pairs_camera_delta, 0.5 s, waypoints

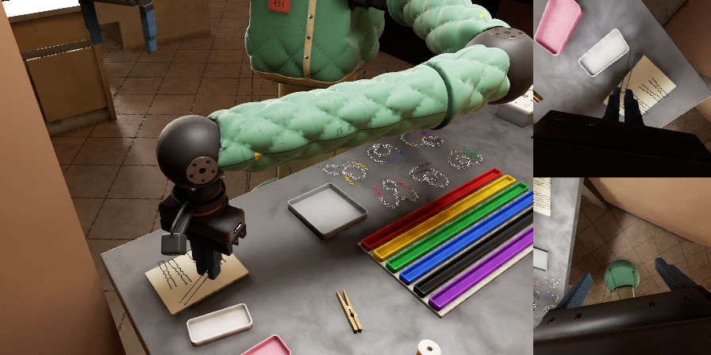R -263 -250 809, 0 79 61, -93 -22 29, 110. L -87 135 660, 1 79 61, -89 -27 37, 9. Camera 566, 0 -80 -61

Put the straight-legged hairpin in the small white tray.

R: position x=+0 y=+0 z=+0 rotation rx=+0.0 ry=+0.0 rz=+0.1 | L: position x=+24 y=+18 z=-22 rotation rx=+0.2 ry=+17.2 rz=+13.0 grip=-1
